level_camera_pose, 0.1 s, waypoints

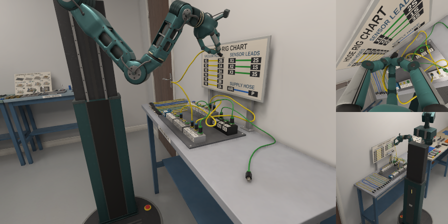R 214 -23 804, 53 75 39, -55 66 -51, 2, tips 0 -10 153, 6 3 151, -10 6 153. Base. Camera 1230, -2 30 95, 100 6 0
R554494451553575539445566449002t500500500i500500500m500500500 B500500500

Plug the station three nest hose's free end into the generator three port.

R550497462541577549441563449000t500504498i498499499m505497497 B499500500
